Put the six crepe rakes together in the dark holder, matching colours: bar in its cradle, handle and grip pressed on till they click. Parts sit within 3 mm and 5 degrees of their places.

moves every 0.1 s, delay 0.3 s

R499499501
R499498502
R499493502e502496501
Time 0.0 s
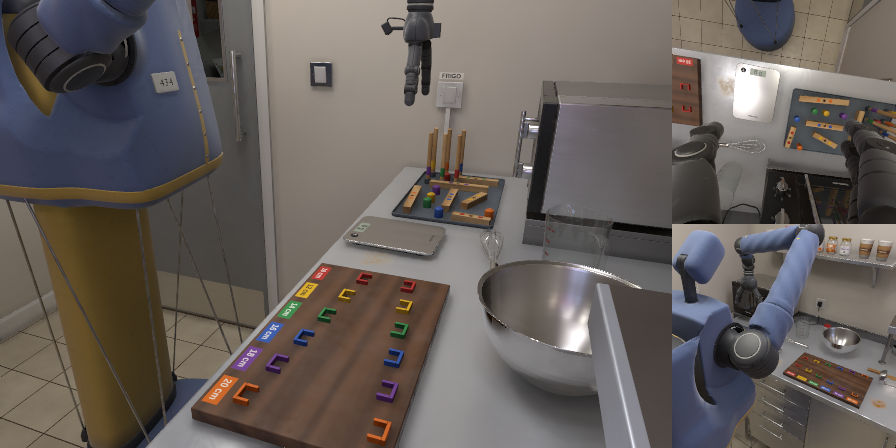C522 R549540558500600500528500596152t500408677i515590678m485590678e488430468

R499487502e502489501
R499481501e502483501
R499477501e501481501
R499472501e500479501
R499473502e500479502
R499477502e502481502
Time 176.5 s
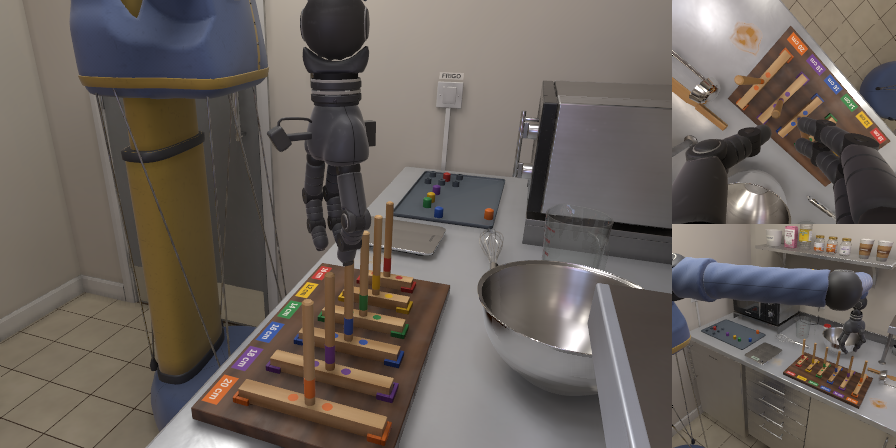C522 R503566404501600497464504593033t500471677i515527678m485527678e399456435

R520500555501492500500
R520500555501493500500
R520500555502493500500
R520501555502493500500e530496503
R520502555501492500500e530496503
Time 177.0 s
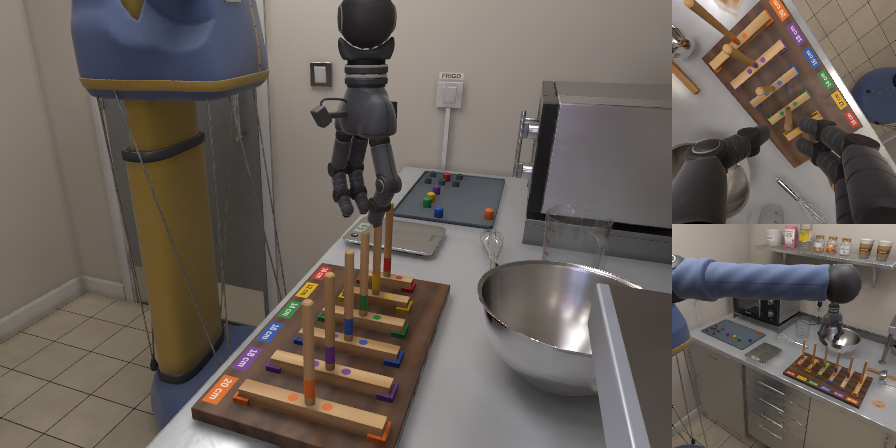C522 R514565434501600496450504587034t500471677i515528678m485527678e409453435

R521502555501492500500e533496504
R520503555501493500500e534497505
R519505555501493500500e537499507
R519505554501492500500e537499508
R520505554501492500500e538498509
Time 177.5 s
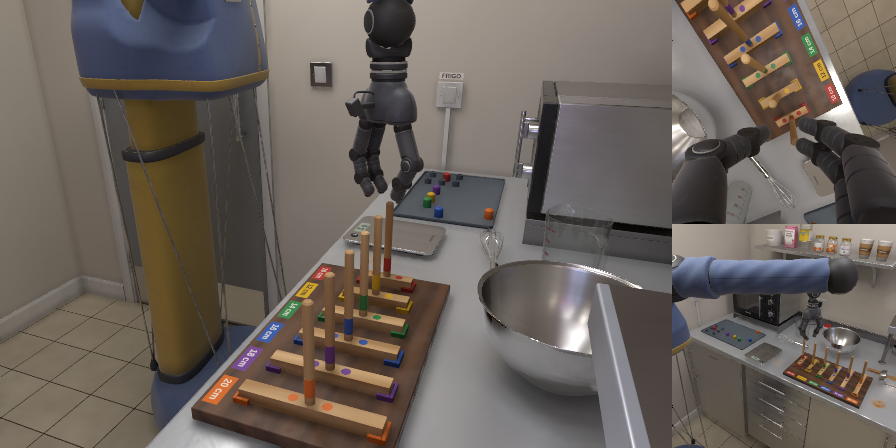C522 R524566460501600497440503580034t500471677i515528678m485527678e422451437

R520506554501493500500e539500510
R520506554501493500500e542501513
R520506554500493500500e542502514
R519506555500492500500e544502517
R519506555501493500500e544503519
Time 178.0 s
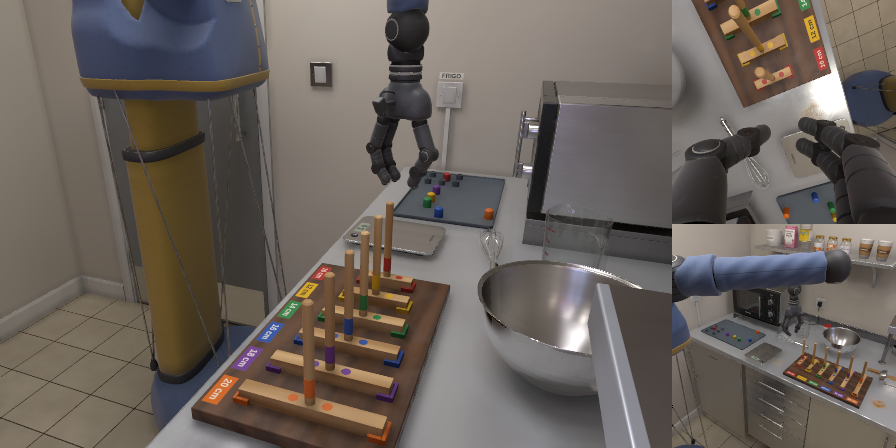C522 R534570488501600498430502571034t500471677i515528678m485527678e443449442

R520506554501493500500e543504520
R520507553501493500500e543506522
R520507554501492499500e542505524
R520506554500492499500
R519506554500493500500
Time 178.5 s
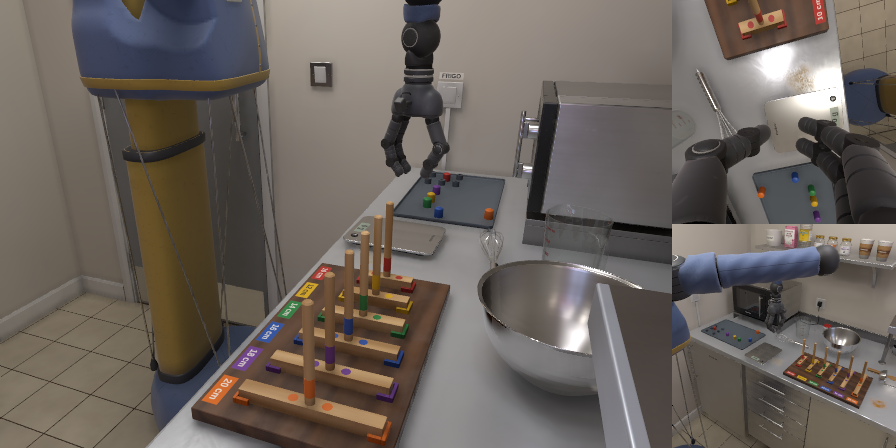C522 R544574516500600498421501562034t500471677i515528678m485527678e467450452

R519506555501493500500
R519506554501493500500e540506533
R520506554500492500500e540505535
R520506554500492499500e539507538
R520507554500493499500e535509536
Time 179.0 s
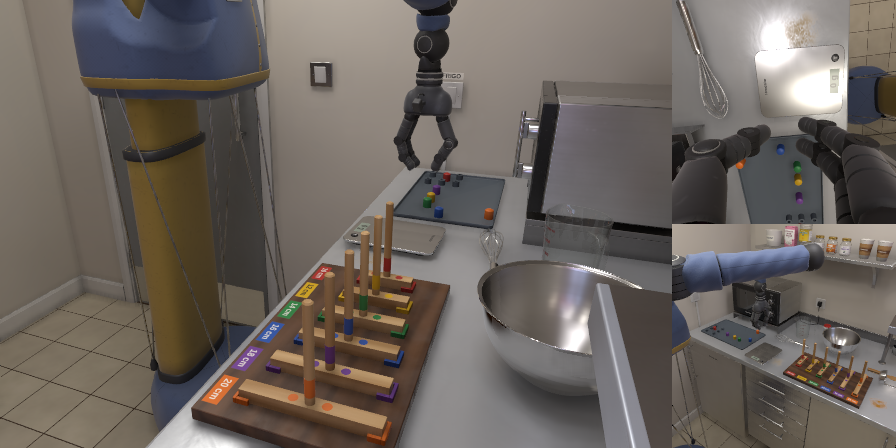C522 R556579547500600499413501549034t500471677i515528678m485527678e495452472

R519507554501493500500e534509539
R519506554501493500500e533508541
R520506554500493499500
R520507554500492499500
R519507554500492500500
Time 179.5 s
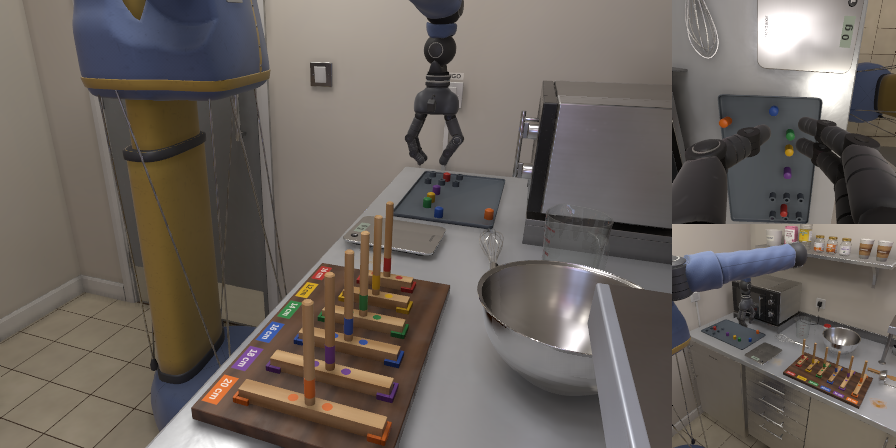C522 R566582572500600499408500538034t500471677i515528678m485527678e512455489

R520506554501493500500
R520506554501493499500e523508546
R520506554500493499500e523506549
R519506554500492499500e521506551
R520506554500493499500
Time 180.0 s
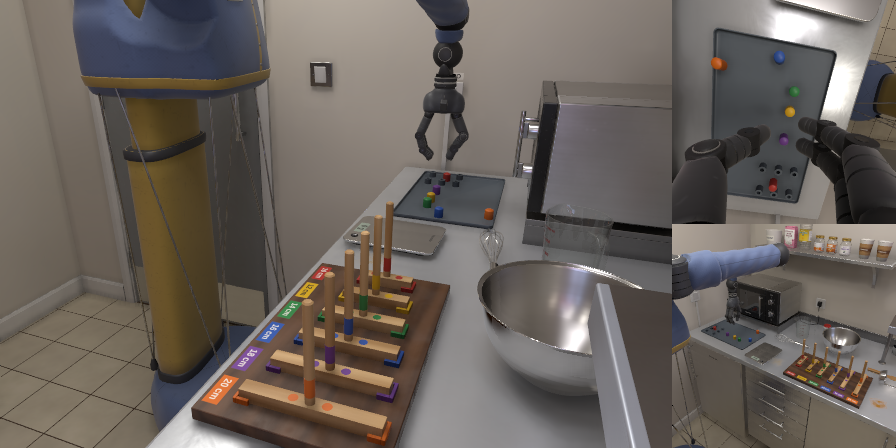C522 R576586600499600500403500525034t500471677i515528678m485527678e527459513

R519509554500493500500
R519507554500493500500
R519508552501493499500
R516519545501493499500
R512529535500495499500
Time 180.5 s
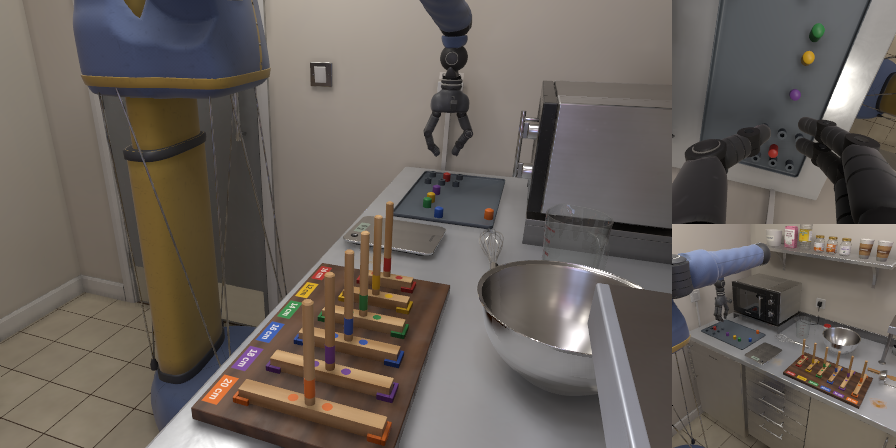C522 R587591628499600500401499512034t500471677i515528678m485527678e538463541

R506530521500497499500
R503522508
R500511500
hold
R498499499
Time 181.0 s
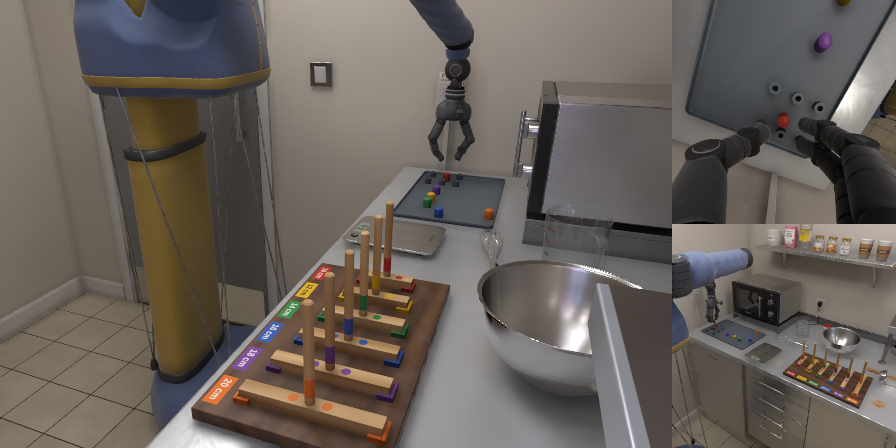C522 R594602649499600500400499502034t500471677i515528678m485527678e541472565

hold
hold
hold
R499500500
hold
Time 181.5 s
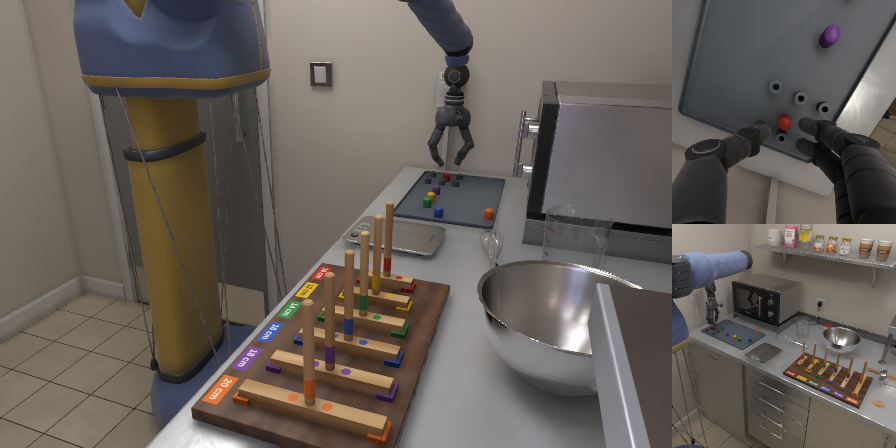C522 R594605649500600500400500502034t500471677i515528678m485527678e541474565

hold
R499499500
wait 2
R500505502
R500512502t500505500i500495500m500496500
R499519502t500506500m500495500
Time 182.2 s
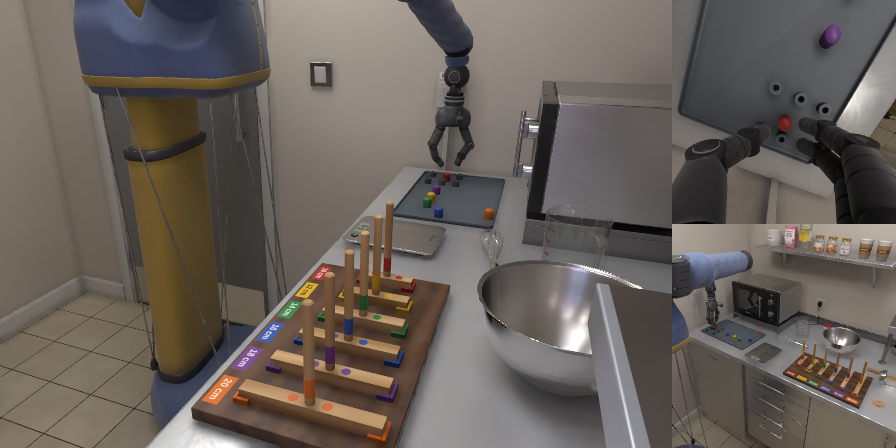C522 R594605649500600500400500502034t500471677i515528678m485527678e541474565

R500522501t500506500i500495500m500495500
R499519501t500506500i500494500m500495500e500513508
R499513501t500506500i500495500m500495500e500509506
R499505501t500506500i500495500m500495500e500504504
Rt500506500i500494500m500495500
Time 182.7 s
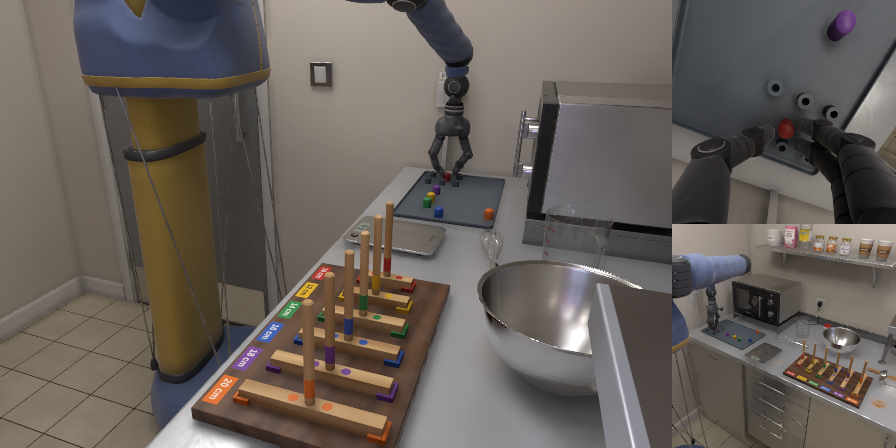C522 R595614649499600500400499502023t500477677i515523678m485523678e541479567

Rt500501500i500494500m500499500
Rt500505498i500497499m500497499
R499498500t500511495i500493497m500492497
R499491500t500519491i500488494m500486494
R498482498t500523488i500483492m500482492
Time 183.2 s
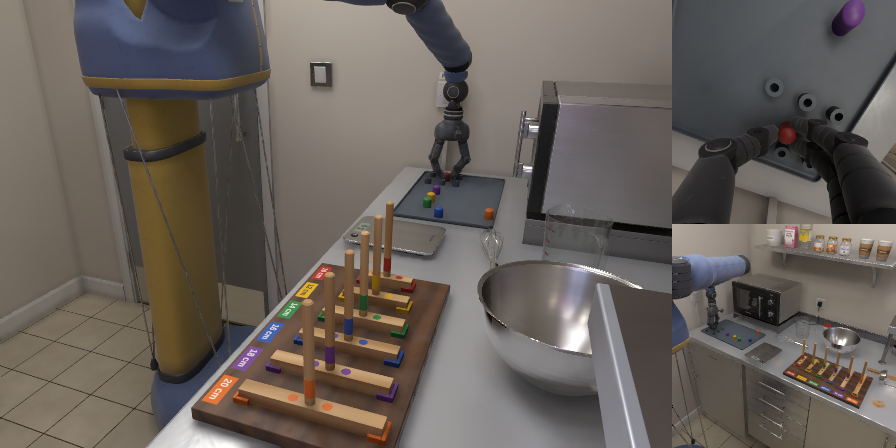C522 R595616649500600500400500502014t500482678i515517679m485519679e541480568

R494470487t500522489m500482492
R489464475t500523489i500482492m500481492
R484468460t500524488i500481492m500479491
R480477452t500527486i500479490m500477490
R479484447t500530484i500476489m500475489
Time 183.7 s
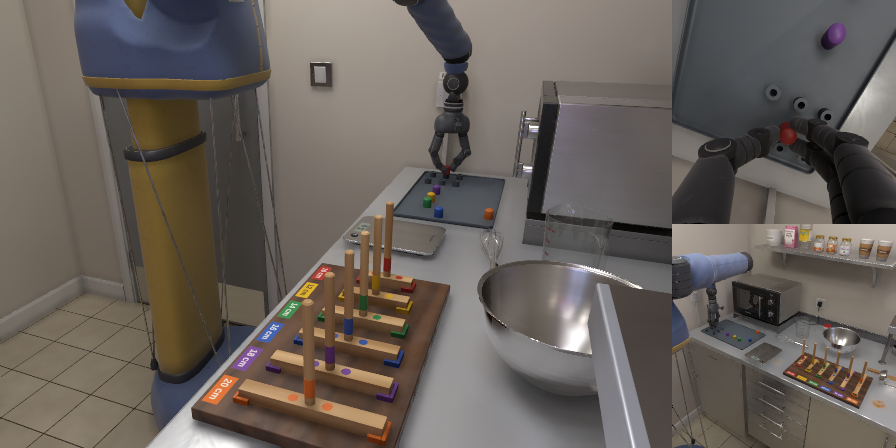C522 R593608645500600500400500502009t500485676i515516678m485518678e541476564

R480485447m500474489e487485448
R479485448e485484449
R478485449m500474488
R479486449
R479485448
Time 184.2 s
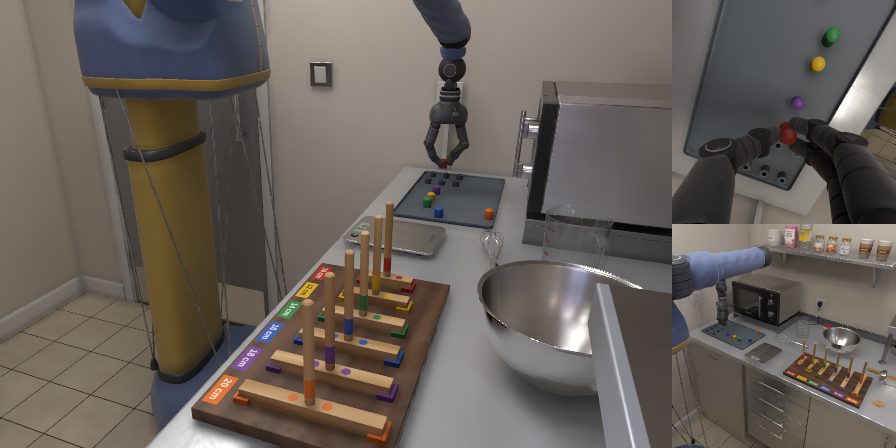C522 R584597620501600501400501502009t500485676i515516677m485517678e536466536

R479485448
R479486448e474486454
R479487449e472486455
R480485449e471487458
R479486449e467489456
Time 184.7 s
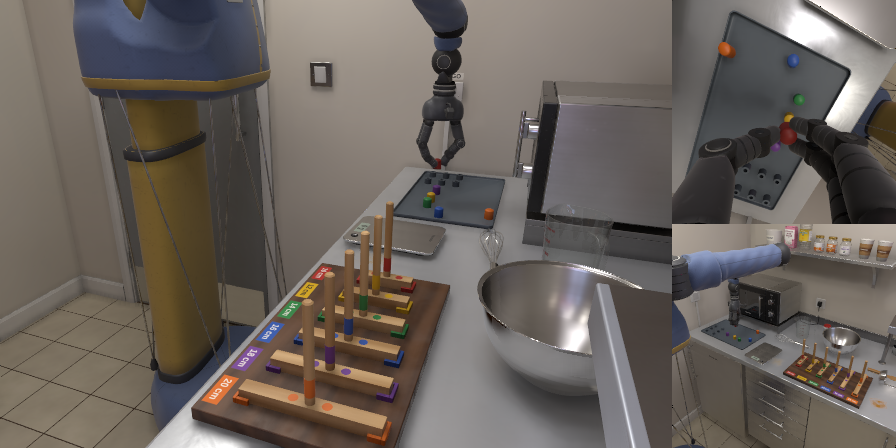C522 R572589589500600501400500502009t500485676i515516677m485517678e522457504

R479486449e465489457
R479486448e464490460
R480485449e463489462
R479486449e460491462
R479485449e458491463
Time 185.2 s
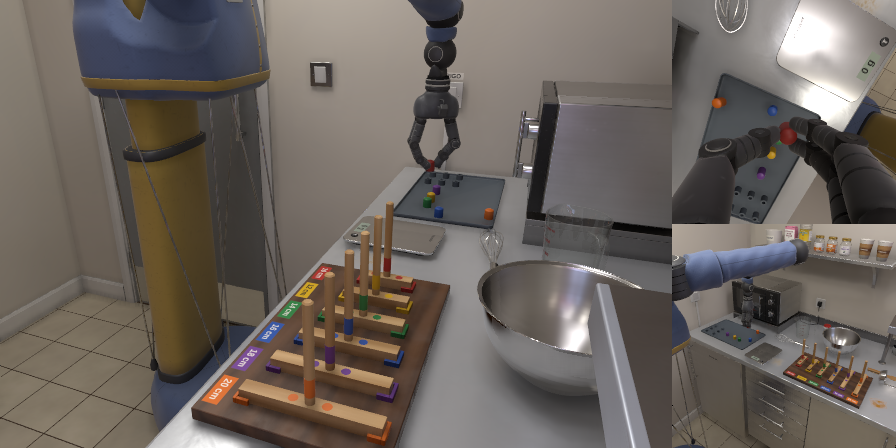C522 R563583564500600501400500502009t500485676i515516677m485517678e508451485

R479486449e457493465
R480486449e457492469
R480486449e456492471
R480485449500500500500e454494472
R479485449e454496474
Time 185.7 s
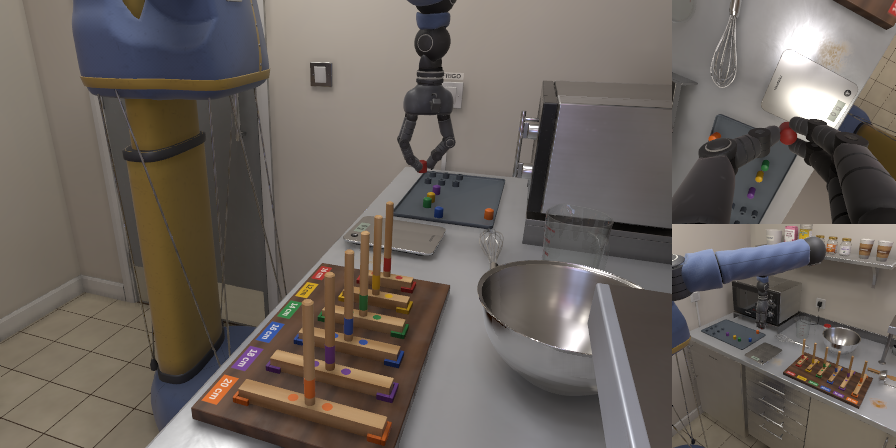C522 R553576536500600501400500502009t500485676i515516677m485517678e487445465

R479486449e454498476
R479486449e455498479
R480485448e455498481
R480485449e456500483
R479485449e457502485
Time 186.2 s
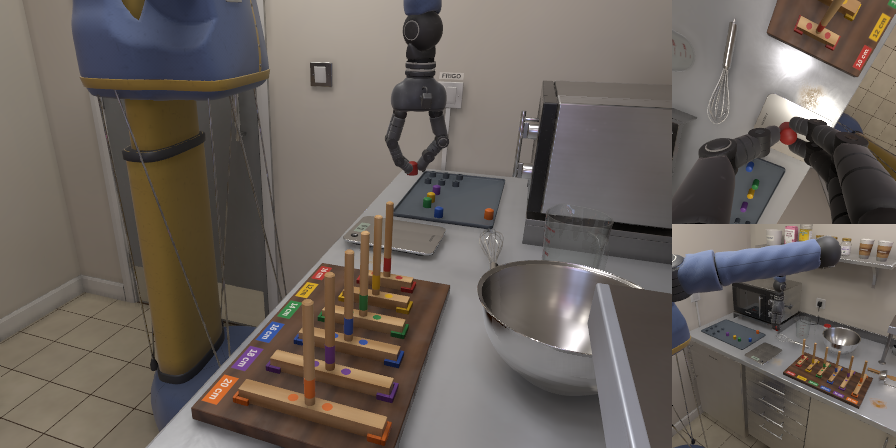C522 R541569505500600502400500502009t500485676i515516677m485517678e457441448

R479486449e458501487
R480487449
R481492452
R482499457
R488508472
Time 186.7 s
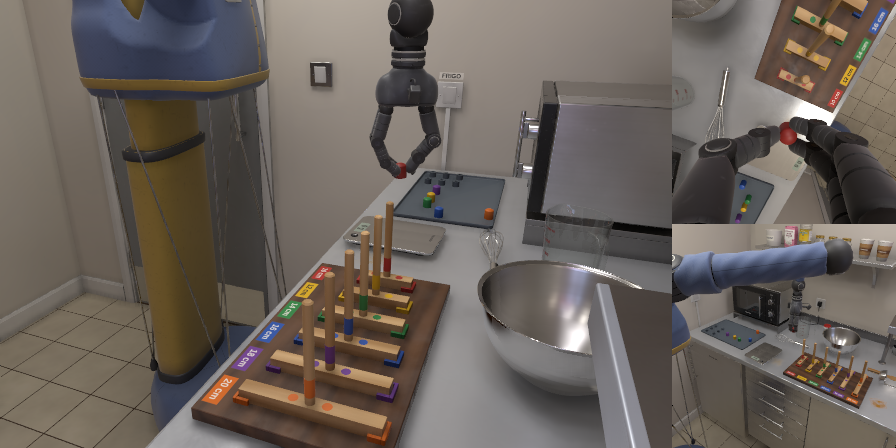C522 R532562480500600502400500502009t500485676i515516677m485517678e438441442

R495513489e498505499
R499510500
hold
hold
hold
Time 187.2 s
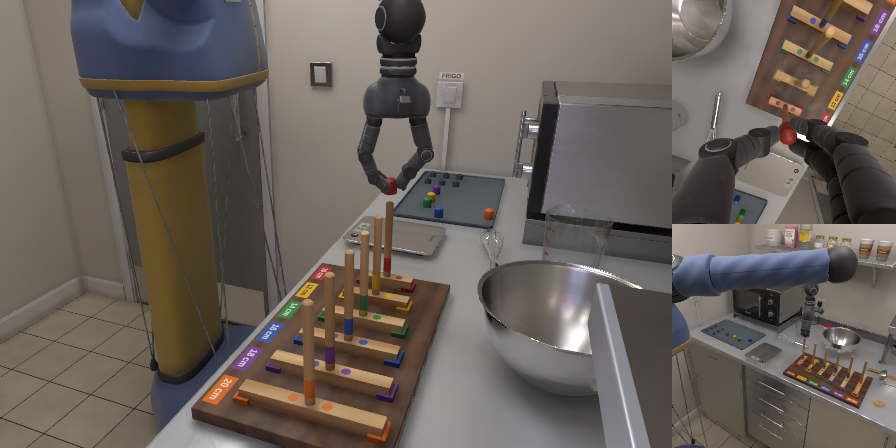C522 R526565464500600502400500502009t500485676i515516677m485517678e427444438

hold
R499499501
R500499502
R501499504500501501500
R501501504500501502500
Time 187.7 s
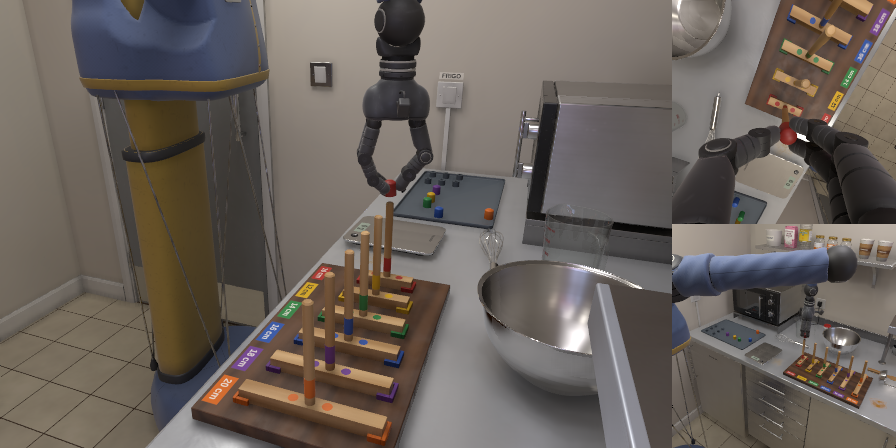C522 R526566464500600501400500502009t500485676i515516677m485517678e427444438

R500504503
R499506502
R499506501
R499506501
R499507502
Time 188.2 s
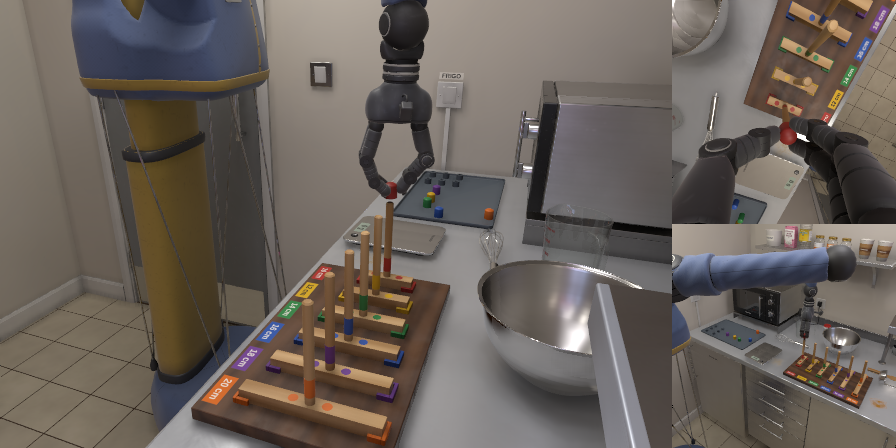C522 R527568465498600501400498503009t500485676i515516677m485517678e429444439

R500505502
hold
R499499501
hold
hold
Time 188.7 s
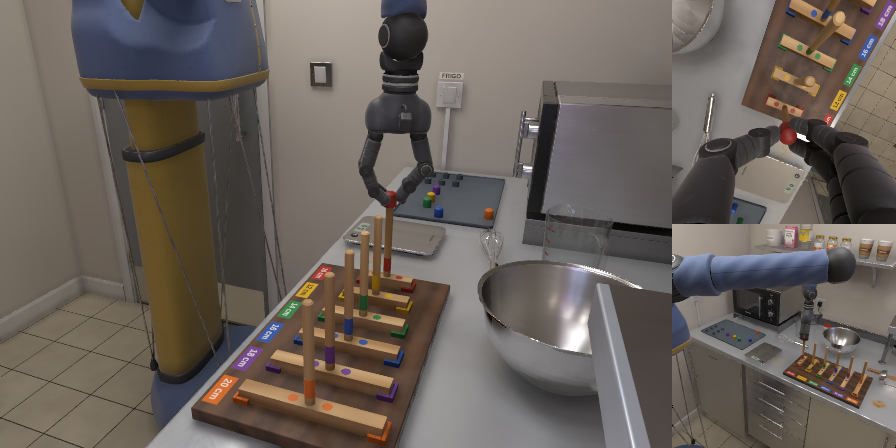C522 R527571465498600501400498503009t500485676i515516677m485517678e430446439

hold
Rt500529485m500473487
R500498502
R500497503
hold
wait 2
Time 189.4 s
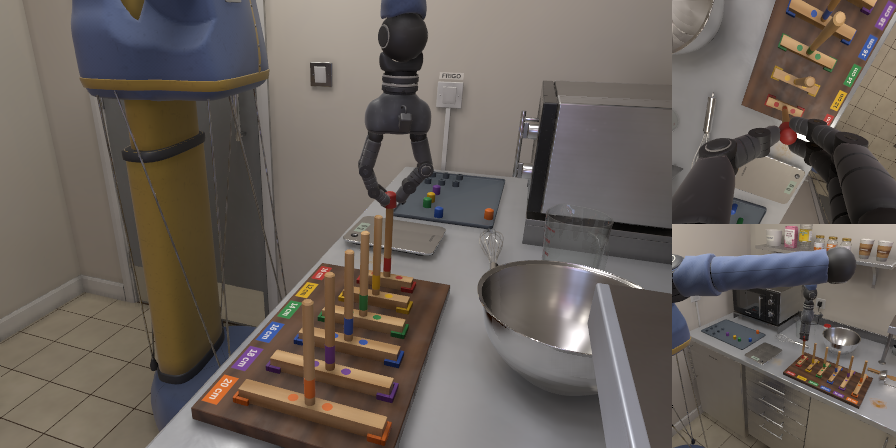C522 R527571465498600501400498503009t500485676i515516677m485517678e430446439

R499502501
R499505501
R499507501
R499507502
R499508502
R499510501
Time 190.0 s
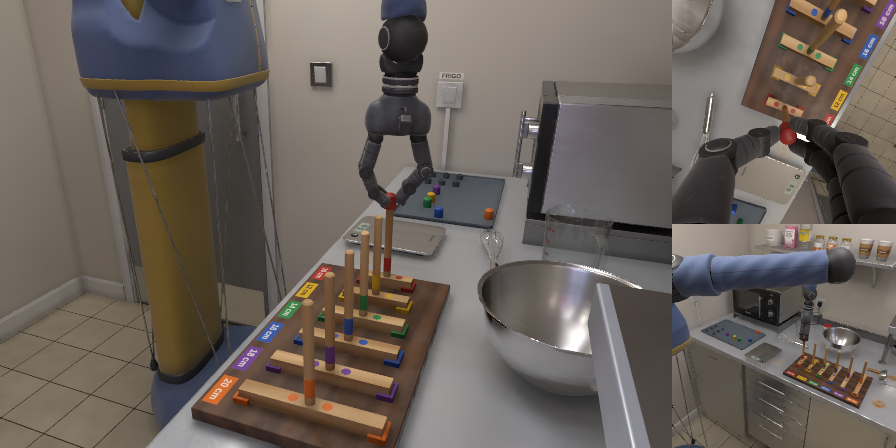C522 R527573465498600501400498503009t500485676i515516677m485517678e430447439

Rt500530483m500476489
hold
R498510501
hold
R498509501
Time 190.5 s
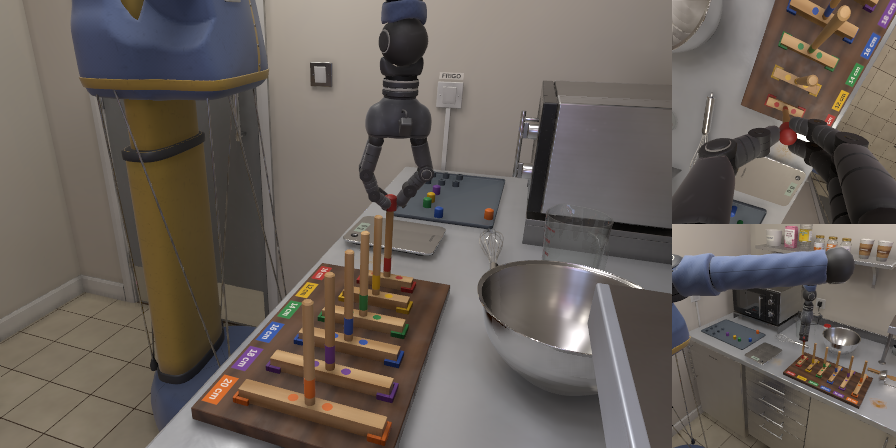C522 R527573465498600501400498503008t500485676i515515677m485516677e431447439

R498505501
R498501502
R498498502
R498494502e498497500
hold
R499494503
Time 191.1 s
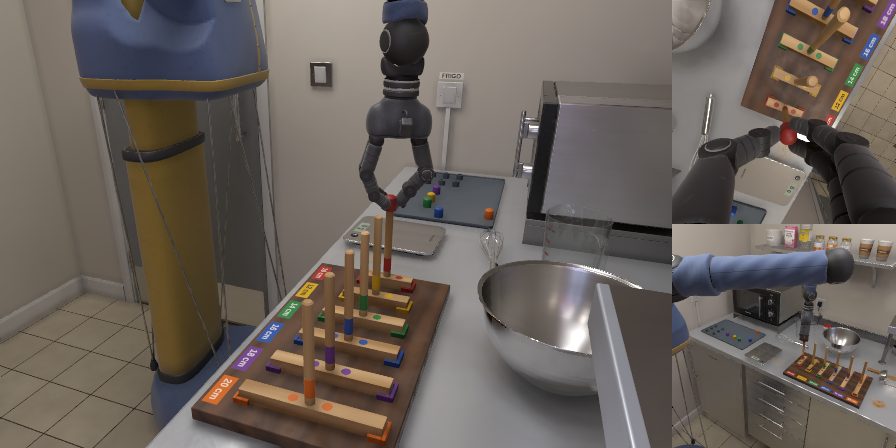C522 R527573465498600501400498503008t500485675i515516677m485517677e431447439

hold
hold
hold
R500502501t500523489i500481493m500481493
R500504501t500508497i500493498m500493498
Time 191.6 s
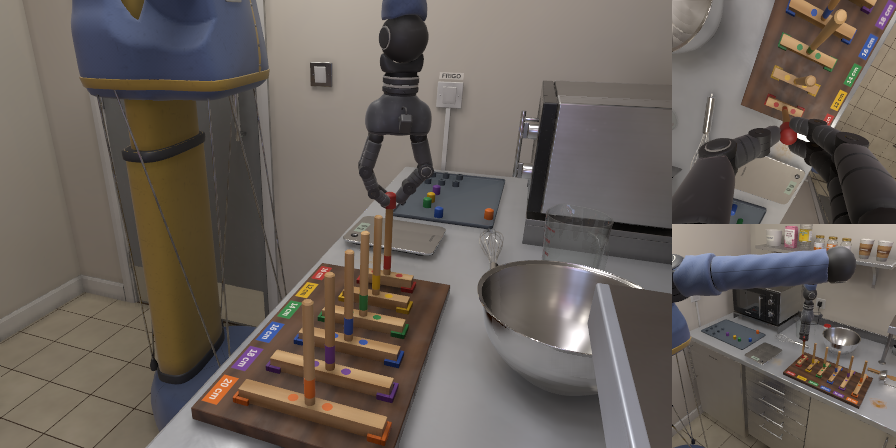C522 R527572465498600501400498503008t500485675i515516677m485517677e431446439

Rt500499500i500501500m500501500
R499499502t500498500i500502500m500502500
Rt500497500i500503500m500503500
R499496502t500497500i500504500m500503500
R500484504t500490500i500509500m500508500
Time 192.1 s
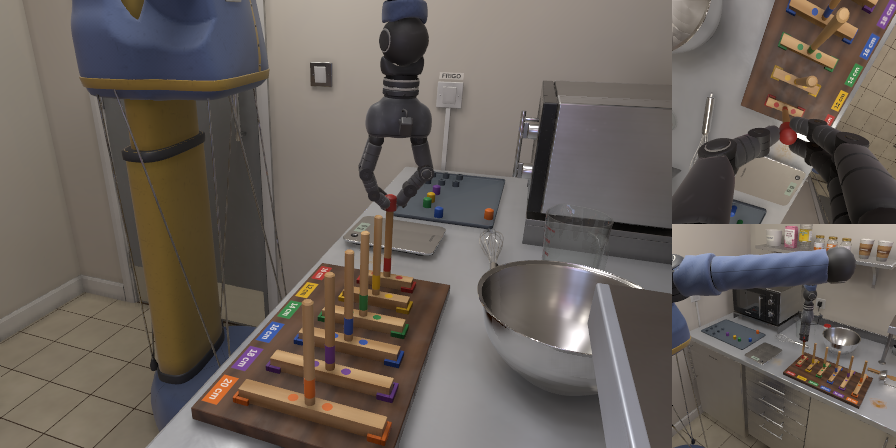C522 R527573465498600501400498503012t500483676i515517678m485519678e431446439

R502473510t500494500i500505500m500505500
R508476527t500492500i500506500m500505500
R514487544e526492507
R518500554e537494510
R520508556e541497512
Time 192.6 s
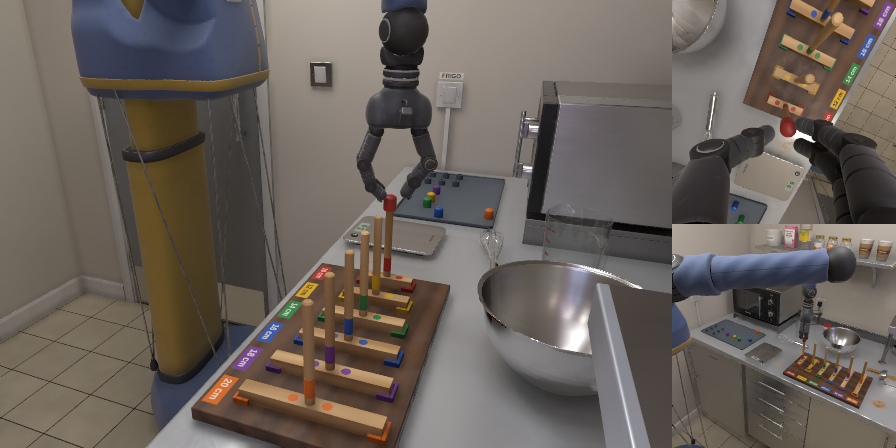C522 R527568466498600501400498503027t500475676i515525678m485525678e430445439

R519512555
R518512554
R517511554
R517512555e543505518
R518511555e543503520
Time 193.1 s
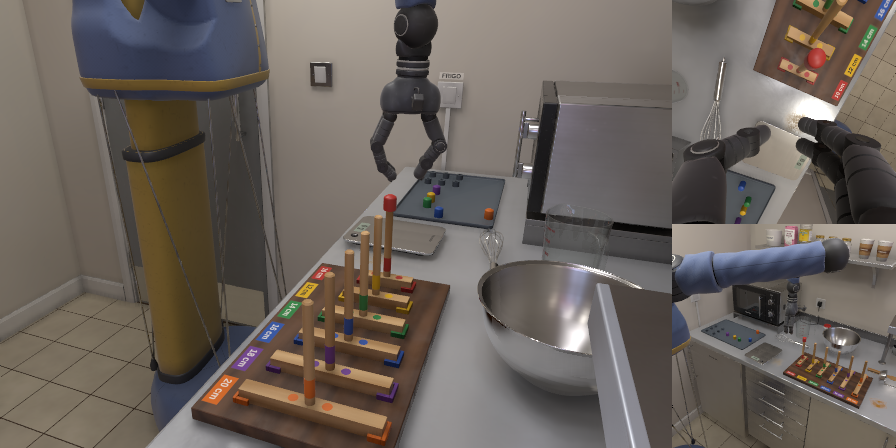C522 R537569495498600501400498503034t500471676i515527678m485527678e453442446

R519511555500500499500e543505522
R519512555e542509523
R518512554e542511525
R518511554e542510528
R518511555
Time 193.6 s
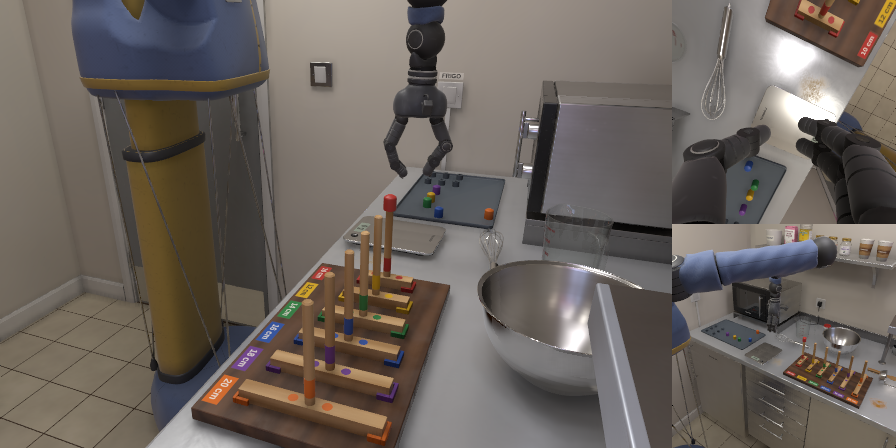C522 R546575520498600501400498503034t500471676i515527678m485527678e472443456

R518511555
R518511555
R518511555e539512537
R518512554
R518511554
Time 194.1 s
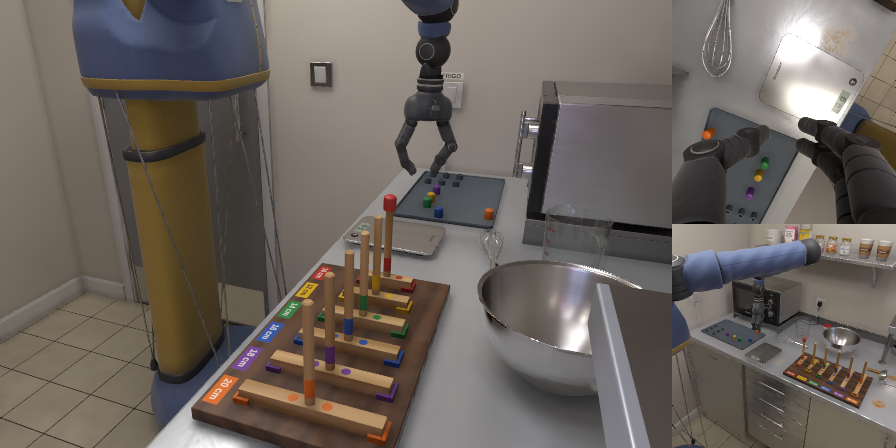C522 R555582548498600500400498503034t500471676i515527678m485527678e496448472

R518512554500500499500
R518511555e532513543
R517514554
R515522547
R512531536
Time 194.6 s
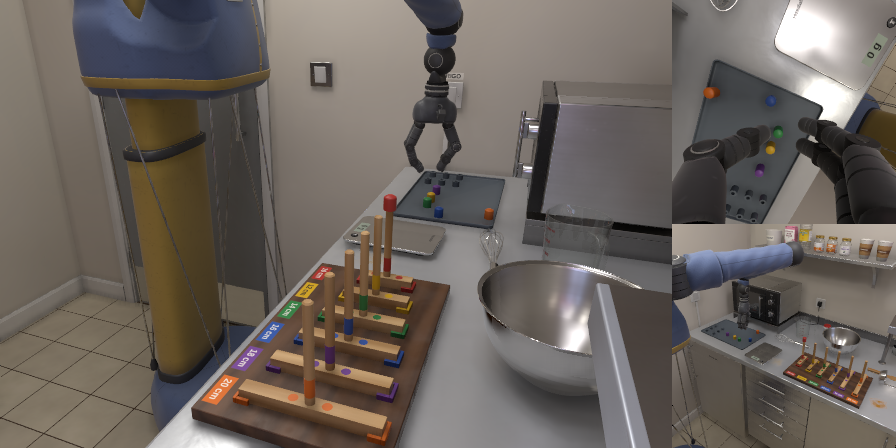C522 R565589576499600500400499503034t500471676i515527678m485527678e515455493

R506531520
R502523507
R499511501
hold
hold
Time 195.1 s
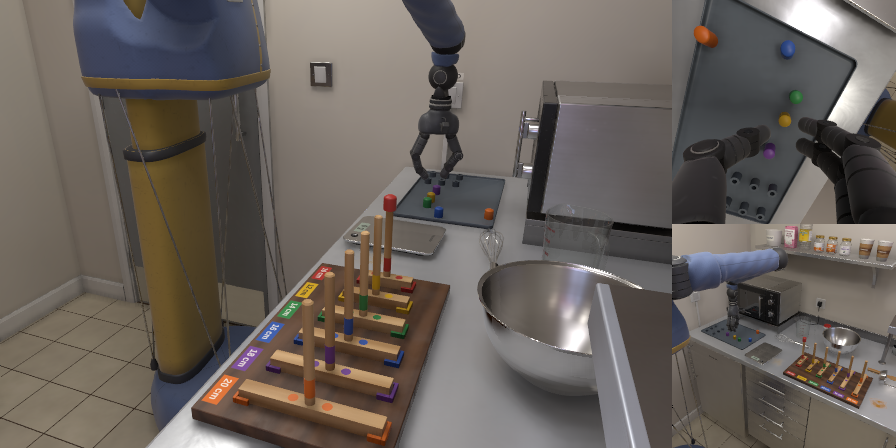C522 R572603598498600500400498503034t500471676i515527678m485527678e527467513

hold
R500506502499499500500
R500513502t500503500i500497500m500497500
R499520502t500504500i500496500m500496500
R499522501m500496500e501514504
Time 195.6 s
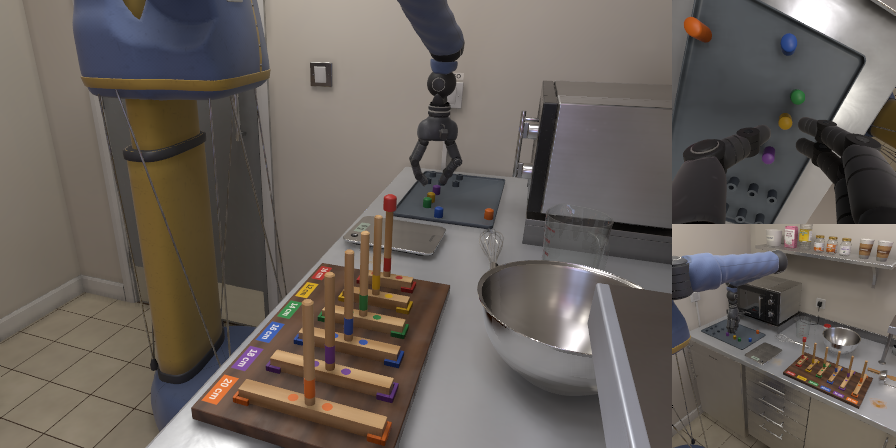C522 R572605598499600501400499503034t500471676i515528678m485527678e527468513

R499520501t500504500i500496500m500496500
R499513501500500499500t500504500i500496500m500496500
R499506501m500496500
Rt500504500i500496500m500496500
Ri500496500m500496500
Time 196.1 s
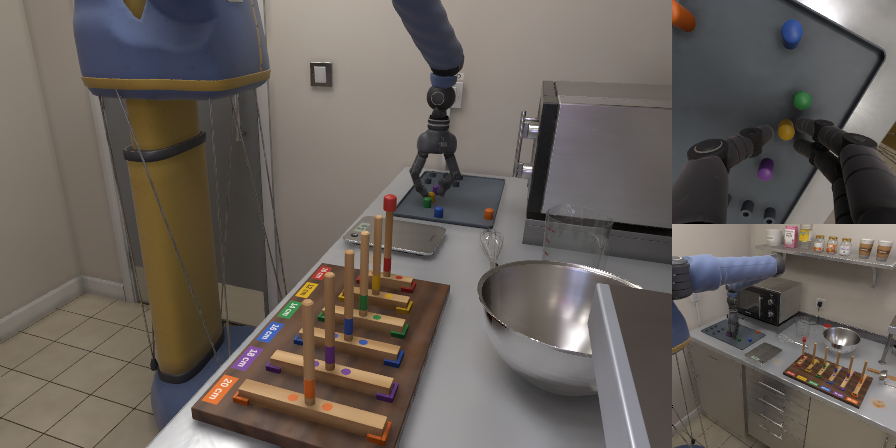C522 R572615598499600500400499502025t500475676i515524678m485523678e528474516

Rt500504500m500496500
R499497502t500504500i500496500m500496500
R499491501t500499500i500496500m500501500
R499482500t500503499i500498499m500497499
R497468493t500514494i500490496m500489496
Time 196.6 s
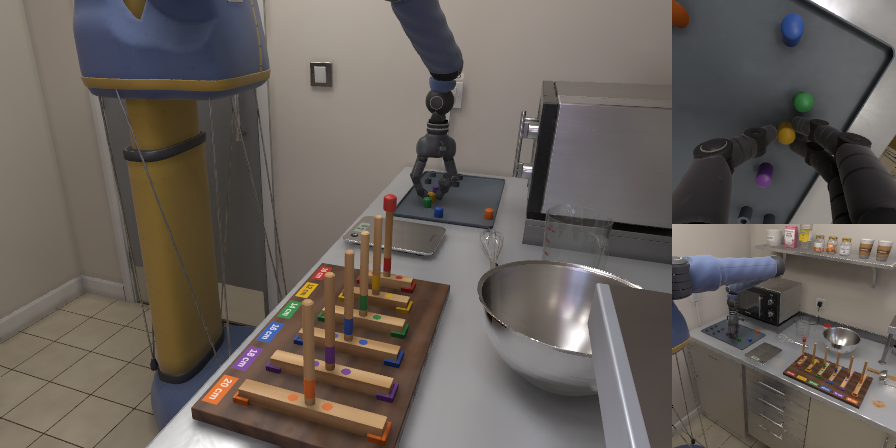C522 R572616598500600500400500502015t500480676i515518678m485518678e528475516

R493459484t500523489i500485493m500482493
R488461470t500523489i500483493m500482493e484471468
R484470460t500524487i500480491m500480491
R482477453t500527486i500478490m500478490
R481481452t500528485i500477489m500478489
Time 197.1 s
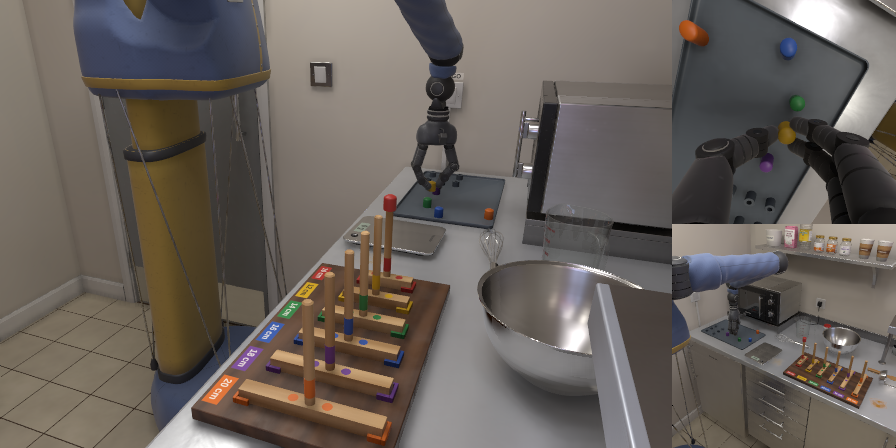C522 R571605594500600500400500502010t500483675i515516677m485516678e526467510

R481482451e469486460
R481483451m500479490e468484462
R482482451
R481483452
R481484452
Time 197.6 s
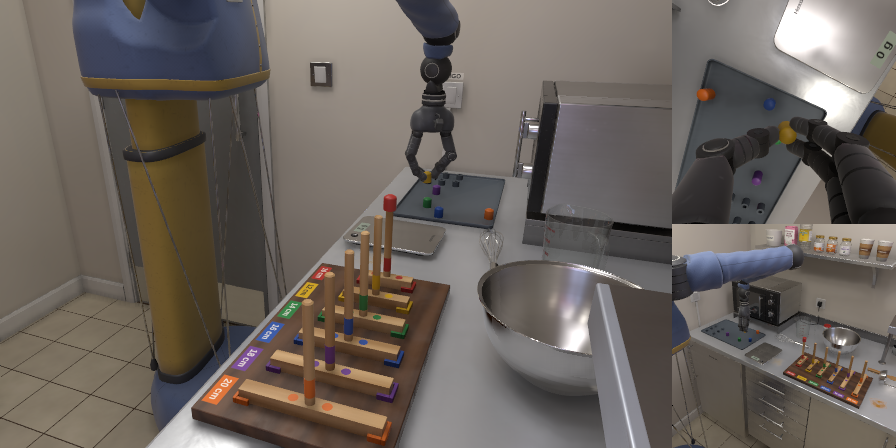C522 R562593570500600500400500502008t500484675i515516677m485514677e511457488

R481483451e462489468
R481483451e461488470
R481483451e458489470
R481484451e457492471
R481484451e457493473
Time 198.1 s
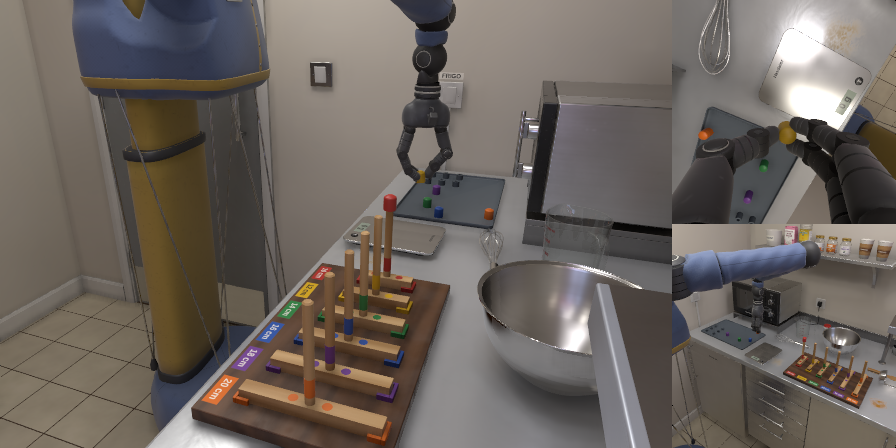C522 R553584543500600500400500502008t500484675i515516677m485514677e492449469

R481483451e456492475
R481484451
R482483451
R482483452
R481483452e457496483
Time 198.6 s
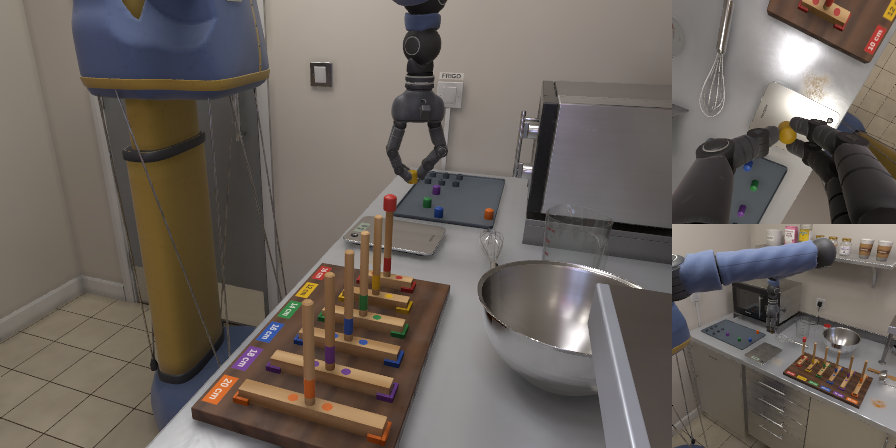C522 R544576517500600500400500502008t500484675i515516677m485514677e469444454

R481484452e460497486
R482483451e460499487
R482484451e462501489
R481483451t500527486i500476489e461500490
R481483451e465503492
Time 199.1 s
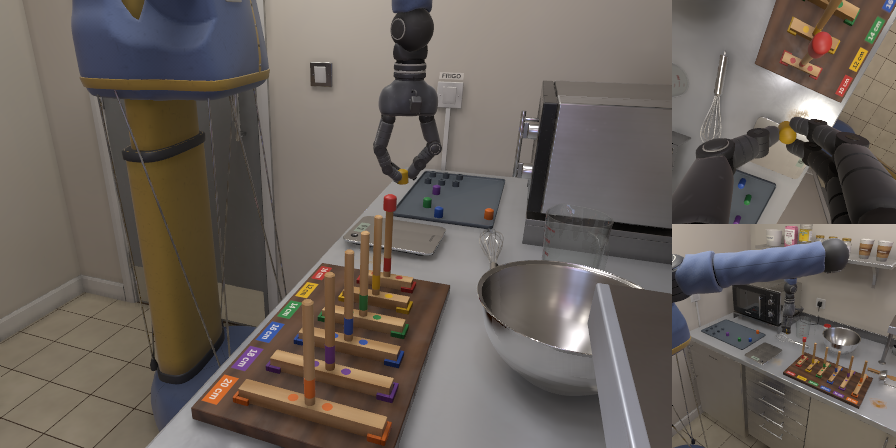C522 R535568490500600500400500502008t500484675i515516677m485514677e445442444

R481483452e466503493
R482486453e471502495
R483497457
R486510463
R491517478
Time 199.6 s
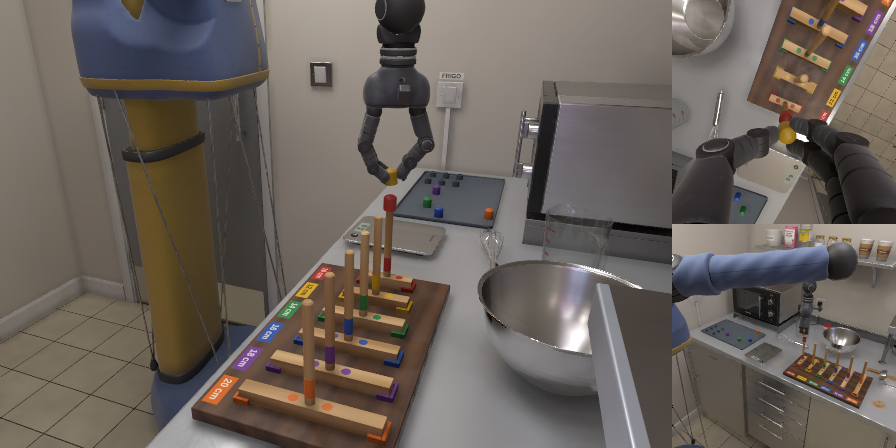C522 R524560461500600501400500502008t500484675i515516677m485514677e422442438

R497517492
R499510501
hold
hold
hold
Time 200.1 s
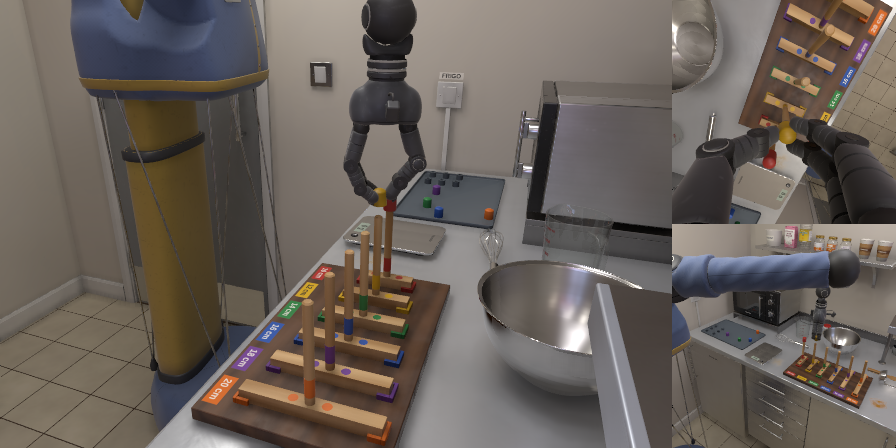C522 R520566447499600500400499502008t500484675i515516677m485514677e418446437

R499502502
R499506503500500501500
R499507503
R499506502
R499506502500500500500
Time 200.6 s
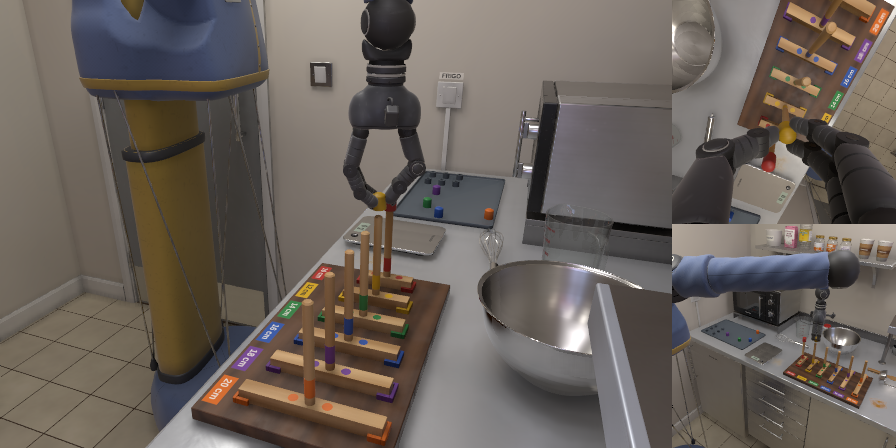C522 R520567448500600500400500502008t500484675i515516677m485514677e418446437

R499506502i500475488m500480491
hold
hold
hold
R499502502
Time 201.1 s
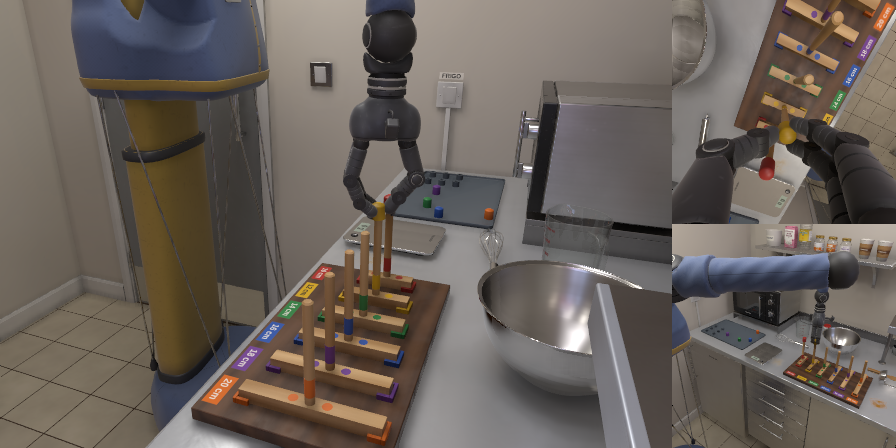C522 R520571448498600500400498502008t500484675i515516677m485514677e420448437

R499505501
R499507501e504502500
R499507502e506499501
R499509502e506502501
R498511501t500528485i500478490m500479490
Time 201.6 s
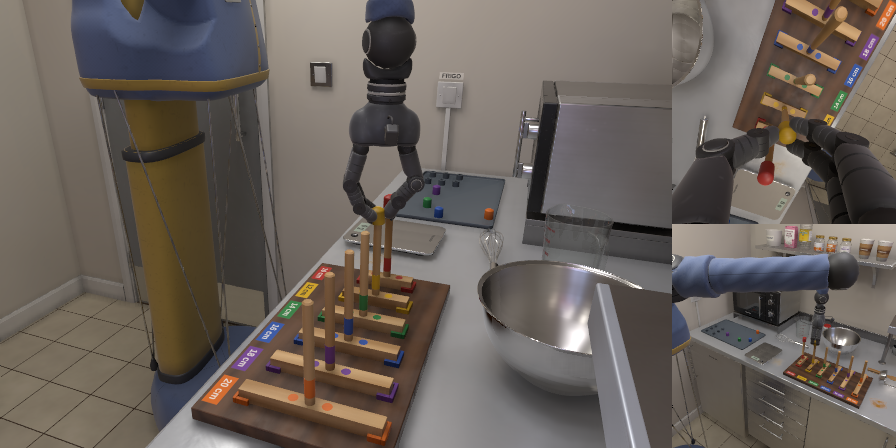C522 R520573448498600500400498502008t500484675i515516677m485514677e420448437

R498511500
hold
hold
hold
R497506501
